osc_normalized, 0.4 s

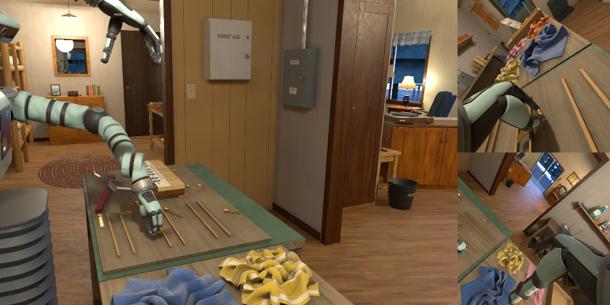R 379 -413 520, 0 0 -100, 100 0 0, 81, tips 13 -10 103, 18 89 104, 3 90 105. L 447 -201 44, 0 0 -100, -41 91 0, 2, tips 13 -28 104, 13 -48 106, 6 -37 59. Base. Camera 258 -1178 506, 39 89 -23, 92 -40 1

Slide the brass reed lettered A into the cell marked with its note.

[0.000, 0.002, 0.001, 0.000, 0.000, 0.000, -1.00, 0.000, 0.000, 0.000, 0.000, 0.000, 0.000, 0.000, 0.000, 0.000, 0.001, 0.358, 0.433, -0.020, 0.046, -0.068, 1.00, 0.000, 0.000, 0.000, 0.000, 0.008, 0.004, 0.000, 0.000, -0.008, 0.000, 0.000, 0.000]
